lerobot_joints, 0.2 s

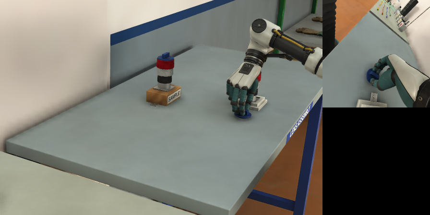R joints 36 23 70 57 -103 -78, 517 -308 24, 0 0 -100, 16 99 0, 22, tips 15 29 125, 23 66 125, 6 66 125, -10 40 66, -21 39 59. Torso joints 386. Base. Camera 53 1069 575, 44 -82 -36, -87 -49 4
{"j1.pos": 36.4, "j2.pos": 22.8, "j3.pos": 70.3, "j4.pos": 57.1, "j5.pos": -102.5, "j6.pos": -78.4, "grip.pos": 23, "thumb_x.pos": 15.2, "thumb_y.pos": 29.1, "thumb_z.pos": 124.5, "index_x.pos": 23.5, "index_y.pos": 66.4, "index_z.pos": 125.3, "middle_x.pos": 5.9, "middle_y.pos": 66.3, "middle_z.pos": 125.0, "ring_x.pos": -9.9, "ring_y.pos": 40.2, "ring_z.pos": 66.3, "little_x.pos": -20.9, "little_y.pos": 38.7, "little_z.pos": 59.4, "t1.pos": 385.9, "forward.pos": 0.0, "left.pos": 0.0, "turn_left.pos": 0.0}

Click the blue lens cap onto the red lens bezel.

{"j1.pos": 36.3, "j2.pos": 22.8, "j3.pos": 70.4, "j4.pos": 57.1, "j5.pos": -102.6, "j6.pos": -78.3, "grip.pos": 15, "thumb_x.pos": 15.1, "thumb_y.pos": 32.7, "thumb_z.pos": 124.6, "index_x.pos": 23.5, "index_y.pos": 61.4, "index_z.pos": 125.3, "middle_x.pos": 5.9, "middle_y.pos": 62.3, "middle_z.pos": 125.0, "ring_x.pos": -10.0, "ring_y.pos": 40.2, "ring_z.pos": 66.5, "little_x.pos": -20.6, "little_y.pos": 38.7, "little_z.pos": 59.4, "t1.pos": 385.9, "forward.pos": 0.0, "left.pos": 0.0, "turn_left.pos": 0.0}
